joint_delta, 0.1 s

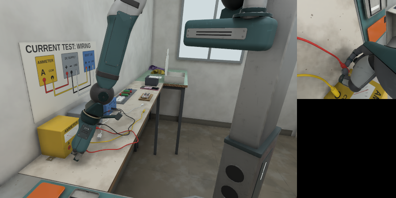R joints -67 85 79 -11 -75, 307 507 21, 62 -2 -78, -52 73 -44, 1, tips 18 35 106, 20 56 108, 7 45 63. Torso joints 916. Base. Camera -238 698 412, 68 -65 -33, -68 -73 4

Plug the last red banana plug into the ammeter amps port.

R500503498497501499t500505498i501493495m500500500
